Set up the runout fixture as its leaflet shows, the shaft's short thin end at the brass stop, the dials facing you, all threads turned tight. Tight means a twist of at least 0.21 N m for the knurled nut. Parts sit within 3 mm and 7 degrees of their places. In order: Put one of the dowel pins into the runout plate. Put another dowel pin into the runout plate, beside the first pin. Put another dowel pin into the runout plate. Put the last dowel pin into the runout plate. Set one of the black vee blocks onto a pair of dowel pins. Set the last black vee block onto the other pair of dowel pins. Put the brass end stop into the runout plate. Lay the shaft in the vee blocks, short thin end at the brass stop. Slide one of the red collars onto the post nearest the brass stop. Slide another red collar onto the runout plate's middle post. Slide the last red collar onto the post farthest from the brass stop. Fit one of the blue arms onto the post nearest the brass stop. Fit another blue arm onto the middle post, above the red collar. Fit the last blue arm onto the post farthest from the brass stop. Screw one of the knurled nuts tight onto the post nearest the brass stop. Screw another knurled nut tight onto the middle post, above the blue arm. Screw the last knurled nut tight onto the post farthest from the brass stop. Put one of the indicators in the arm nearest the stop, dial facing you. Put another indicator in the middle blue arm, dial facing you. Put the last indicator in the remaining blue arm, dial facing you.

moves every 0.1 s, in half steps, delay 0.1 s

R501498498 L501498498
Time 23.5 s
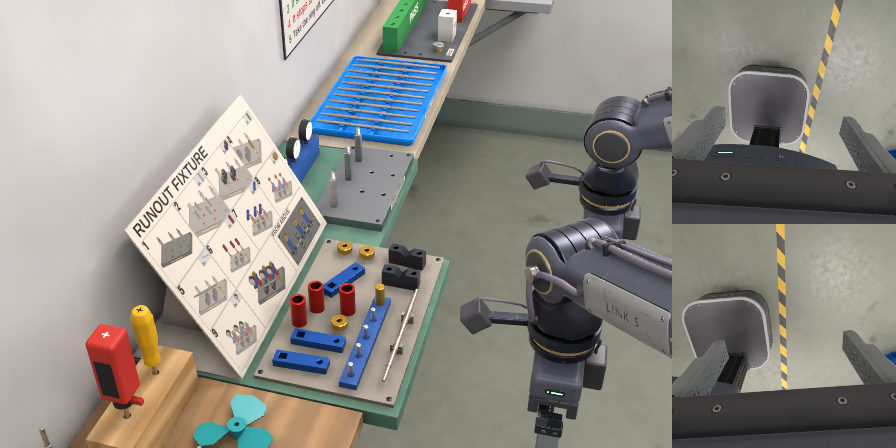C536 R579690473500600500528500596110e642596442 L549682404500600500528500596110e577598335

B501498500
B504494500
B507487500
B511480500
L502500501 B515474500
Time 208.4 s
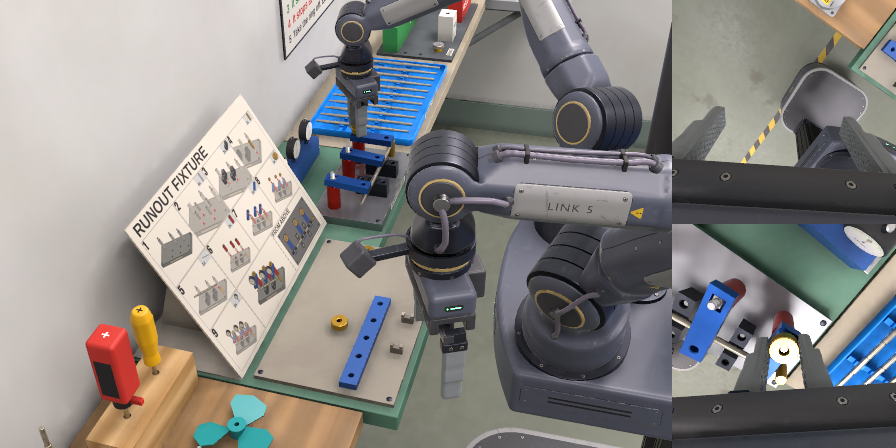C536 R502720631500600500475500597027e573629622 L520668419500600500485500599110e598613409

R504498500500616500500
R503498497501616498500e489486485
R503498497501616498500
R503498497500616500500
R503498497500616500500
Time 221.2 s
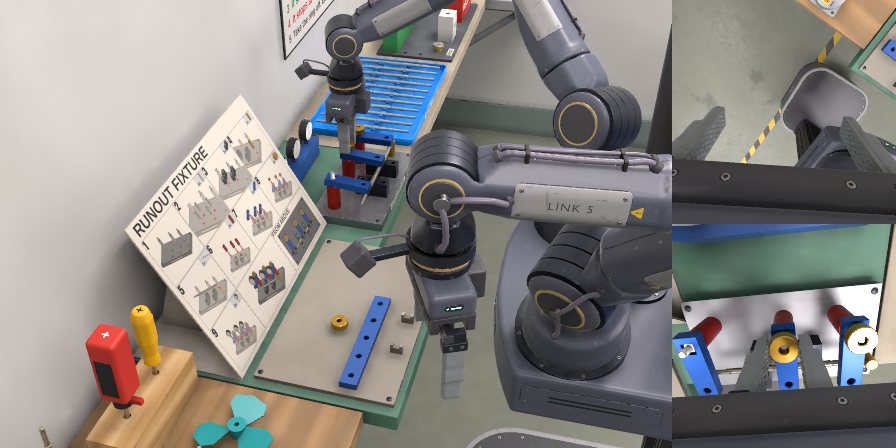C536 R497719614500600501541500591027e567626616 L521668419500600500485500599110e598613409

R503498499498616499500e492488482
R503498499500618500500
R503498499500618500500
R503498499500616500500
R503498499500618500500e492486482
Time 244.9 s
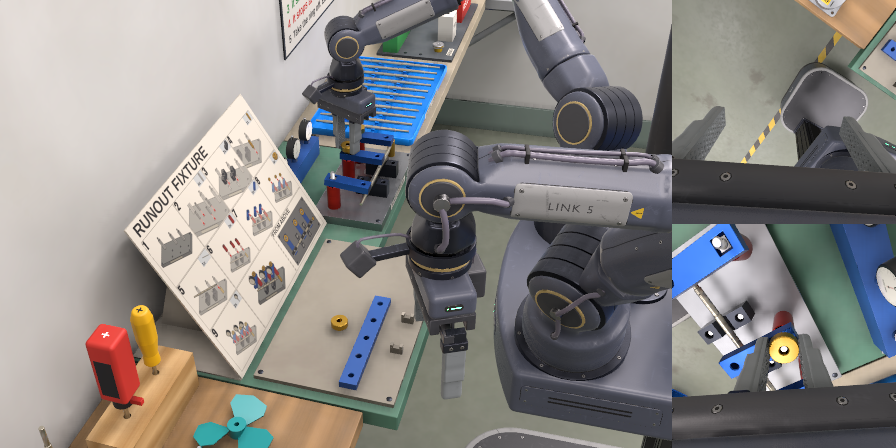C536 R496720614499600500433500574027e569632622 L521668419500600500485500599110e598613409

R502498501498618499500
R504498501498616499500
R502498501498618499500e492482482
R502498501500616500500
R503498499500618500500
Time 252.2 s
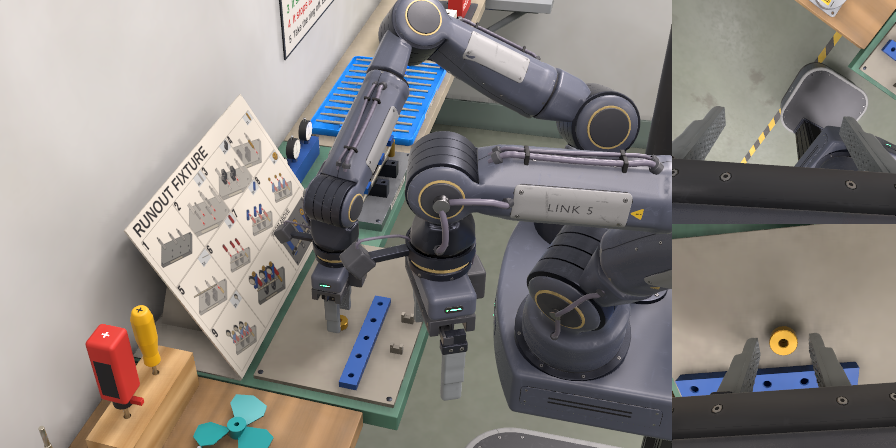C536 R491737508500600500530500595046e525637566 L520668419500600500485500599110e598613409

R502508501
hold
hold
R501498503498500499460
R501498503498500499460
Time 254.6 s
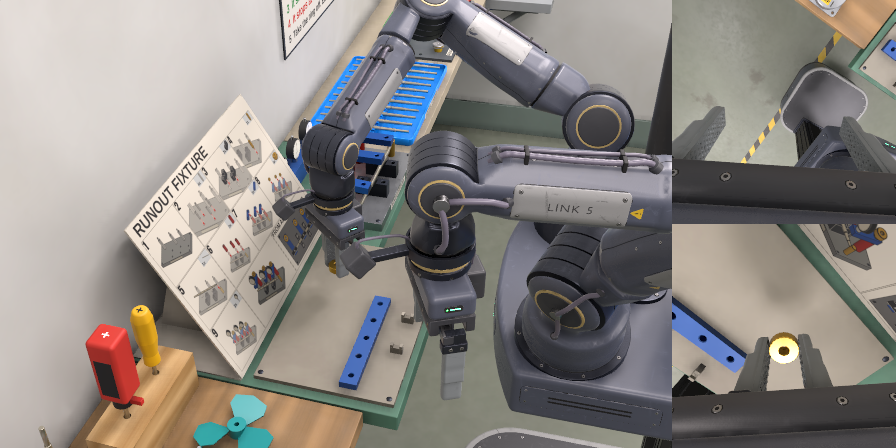C536 R491726531500600499440501580027e532636590 L520668419500600500485500599110e598613409

R499476579500406500500e534506561
R499476581502406501500e535508559
R499476579502408501500e537508555
R497478578500408500500e538508551
R498478577500408500500e538510547
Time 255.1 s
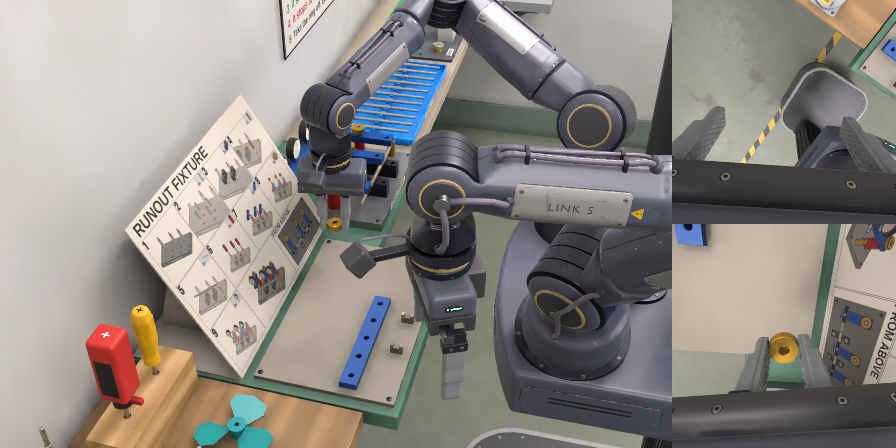C536 R490720552500600500400500507027e542638606 L520668419500600500485500599110e598613409

R497476578500406500500e538510545
R499476579500406500500e537512542
R498476577500408500500e537510538
R497476578501408503500e536512535
R498478572501414503500e530512529
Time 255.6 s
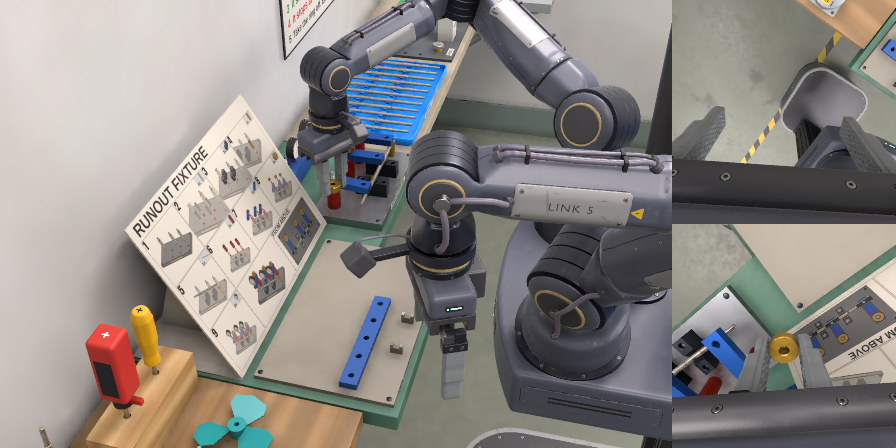C536 R489714573500600500430500429027e552641617 L521668419500600500485500599110e598613409

R499482568500420500500e527514525
R500490556500434500500e518516520
R500500539500452500500
R500510522502470501500
R501518509500486500500
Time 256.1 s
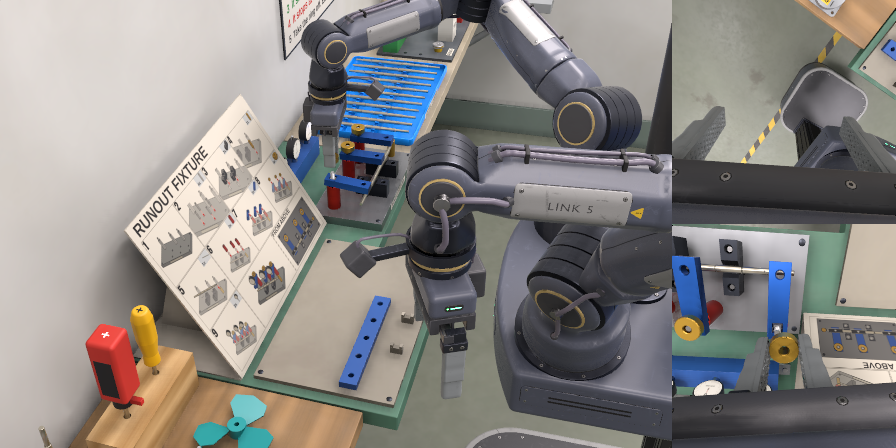C536 R489711589500600500488500401027e559645624 L520668419500600500485500599110e598613409

R503514503500496500500
hold
hold
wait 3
R501498498
hold
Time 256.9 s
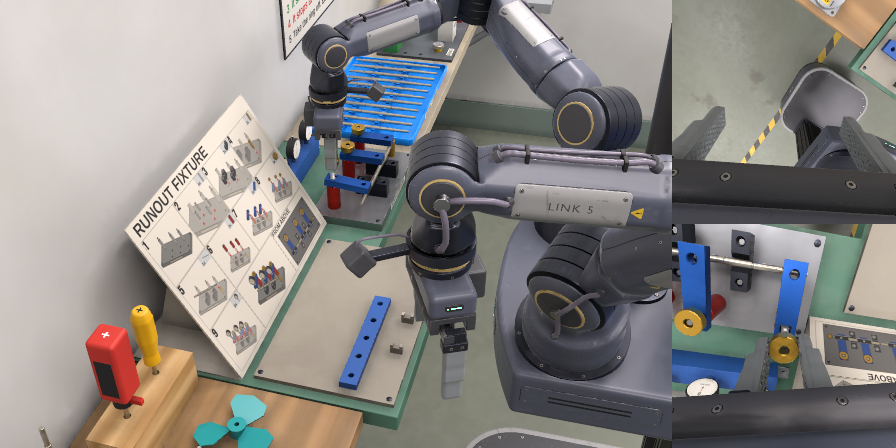C536 R489714591500600500494500400027e559646625 L521668419500600500485500599110e598613409

hold
hold
R503506499
R503514499
R503518499
R504518500
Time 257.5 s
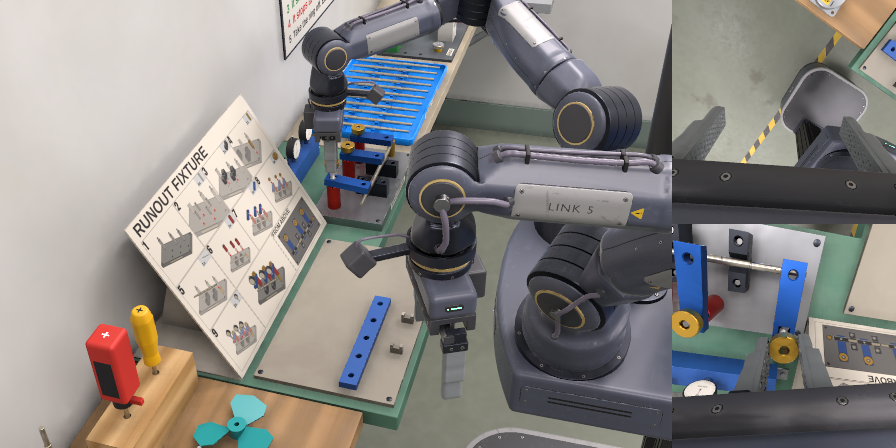C536 R489715590500600500494500400027e559647625 L521668419500600500485500599110e598613409

R504516500
R502514501500508500500
R502508501500548500500
R503502499500592500500e500490496
R503502499500612500500
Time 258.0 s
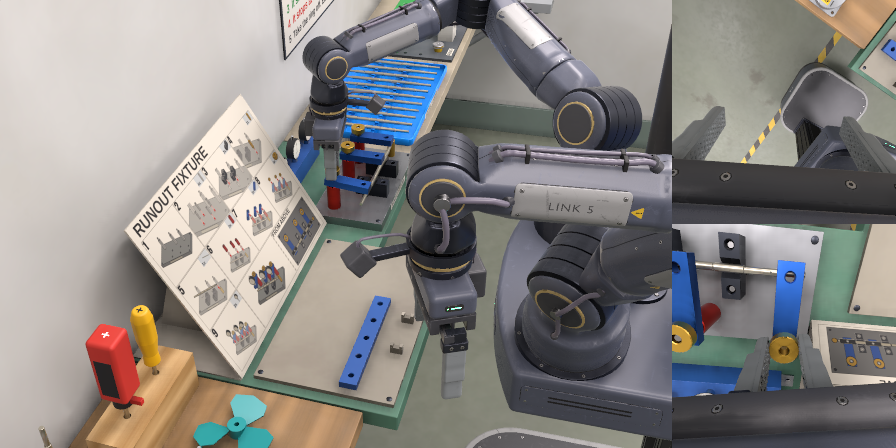C536 R489719591500600500479500402027e558647625 L521668419500600500485500599110e598613409

R503502499500620500500
R503502499500618500500e498478489
R502502501500616500500
R502502501500616500500e498480489
R502502501500620500500
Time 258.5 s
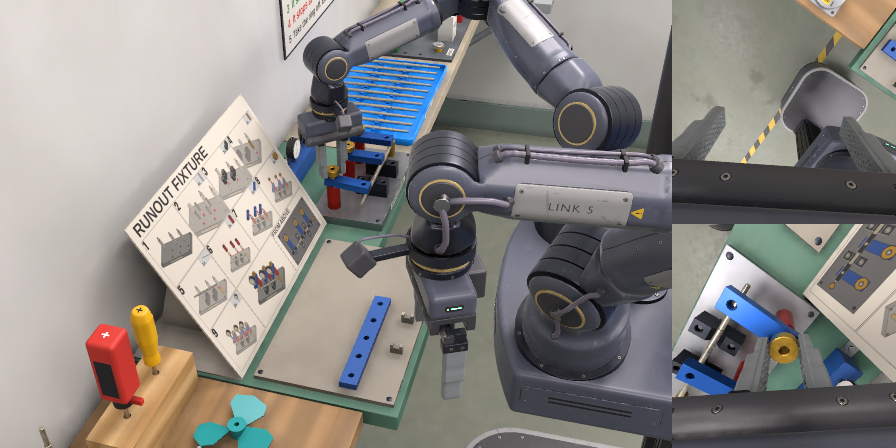C536 R489719590500600500404500471026e558642622 L521668419500600500485500599110e598613409

R502500501500618500500e497480486
R502500501500616500500
R502500501500618500500
R503500499500616500500e498478484
R503500499500618500500
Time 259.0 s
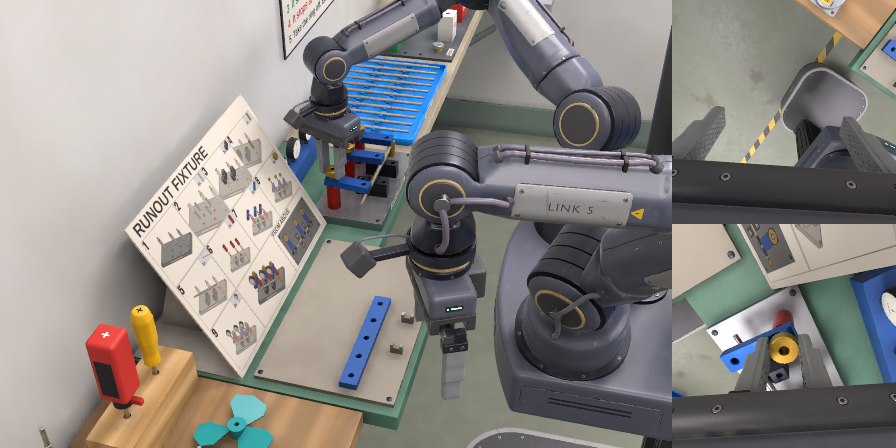C536 R489719591500600500431500572026e558635618 L521668419500600500485500599110e598613409

R504500500498618499500
R504500500498616499500e498480484
R504500500500618500500
R503500499500618500500
R503500499498618499500e496482481
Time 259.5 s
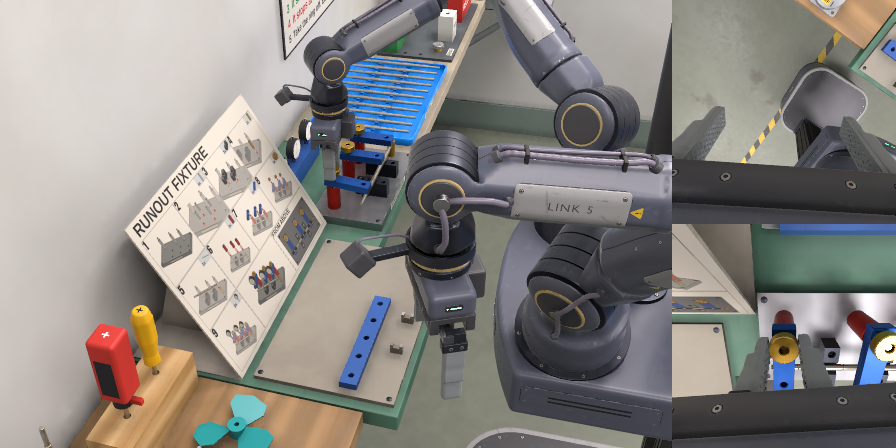C536 R489719591500600500532500595026e557629613 L520668419500600500485500599110e598613409

R503500499498618499500
R503500499500614500500
R503500499500618500500e496480477
R503500499500616500500
R503500499500616500500
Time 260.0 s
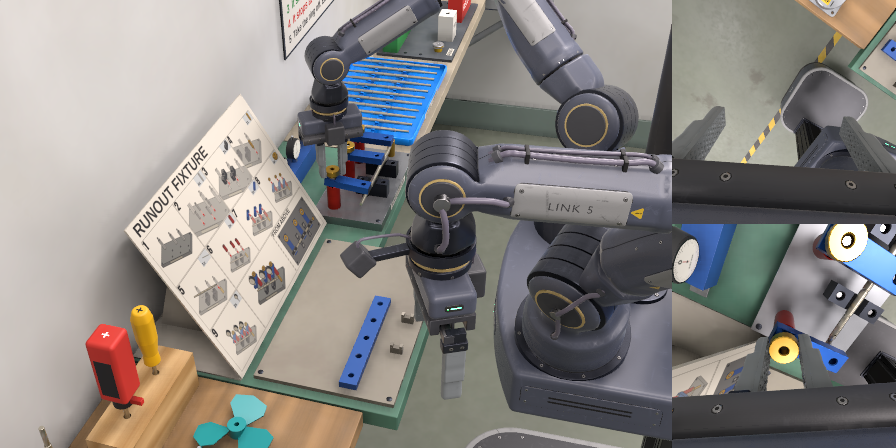C536 R489719591500600500599500514026e556624607 L520668419500600500485500599110e598613409

R503500499500608500511e495484479
R503500499500570500500
R503500499500526500500
hold
hold
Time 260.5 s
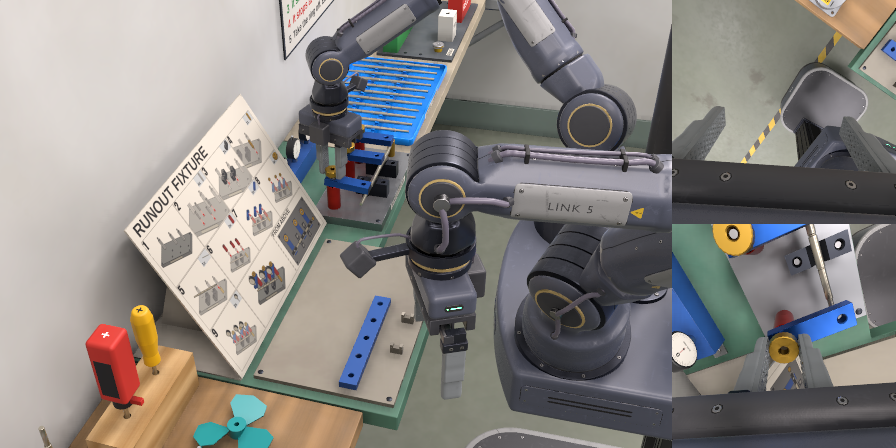C536 R489719590500600500583500444033e555620603 L520668419500600500485500599110e598613409

hold
hold
hold
R502498501500452500500
R502498501500404500500
R502498501500384500500e506520528
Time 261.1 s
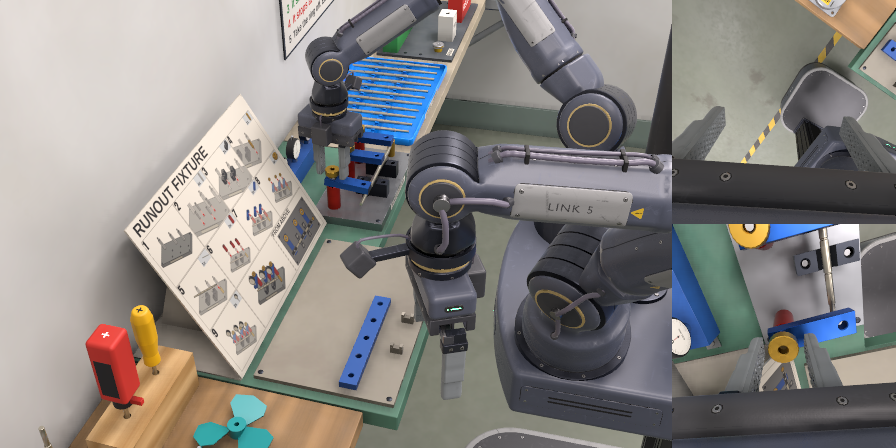C536 R489719590500600500594500466037e555621603 L520668419500600500485500599110e598613409

R503498499500384500500
R502500501500384500500
R503500499500386500500e504522523
R503498499500386500500
R502498501500386500500
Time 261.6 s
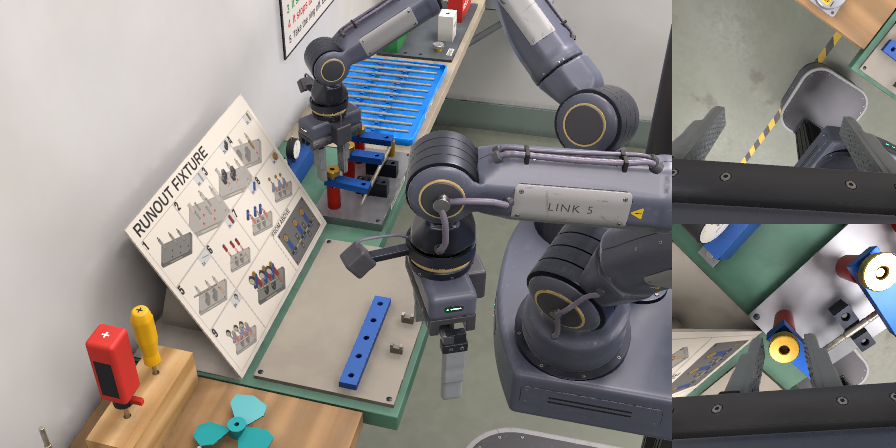C536 R489719590500600500575500566037e557626610 L520668419500600500485500599110e598613409

R502498501500382500500e504524523
R502500501500382500500
R502500501500384500500
R503498499500386500500e501524520
R503498499500386500500
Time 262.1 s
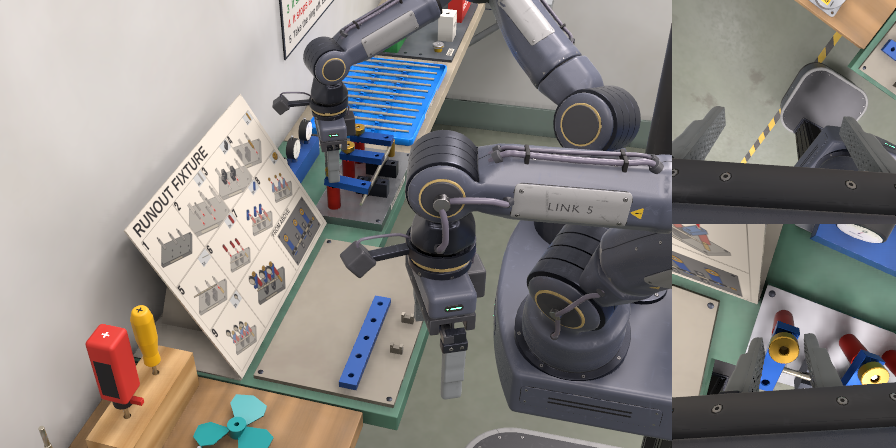C536 R489719590500600500476500597037e558632615 L520668419500600500485500599110e598613409

R502500501500384500500
R502500501500384500500e502524516
R502498501500384500500
R503498499499382502500e502526516
R503498499501384503500
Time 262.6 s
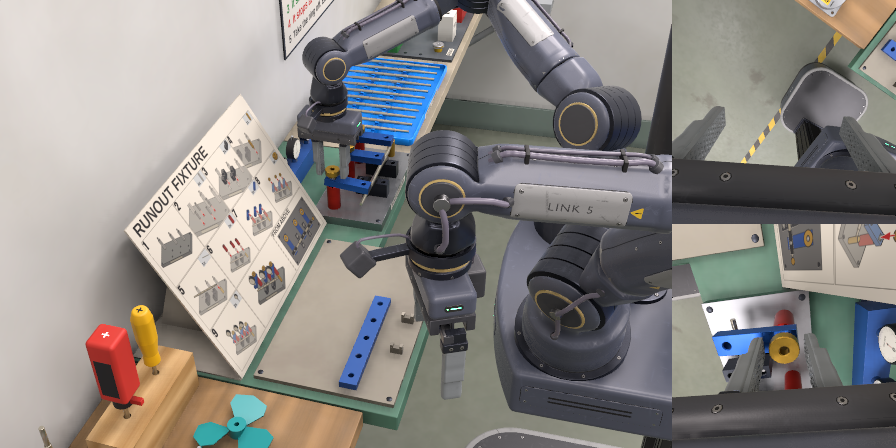C536 R489719591500600500403500524037e558638620 L520668419500600500485500599110e598613409

R503500499502384501500e499524513
R502498501500384500500
R500498500500386500500e499526513
R502500501500386500500
R502500501500384500500
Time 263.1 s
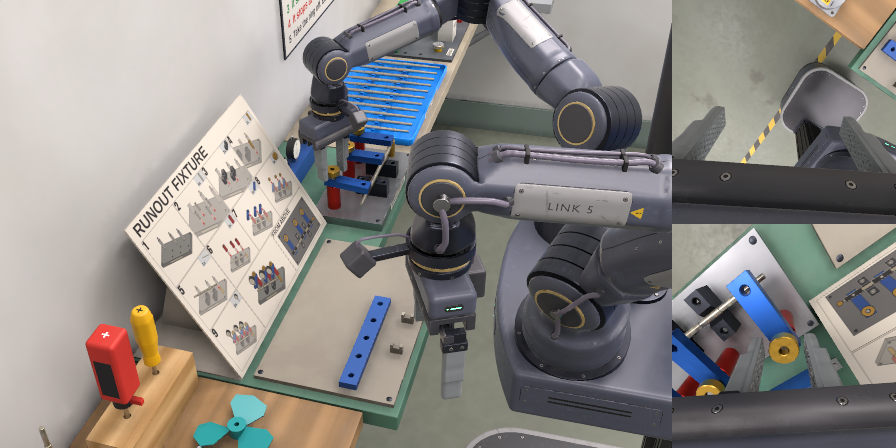C536 R489719590500600500425500434037e558645623 L520668419500600500485500599110e598613409

R502498501500390500463e501522509
R503498499500432500500
R503500499500476500500
hold
hold
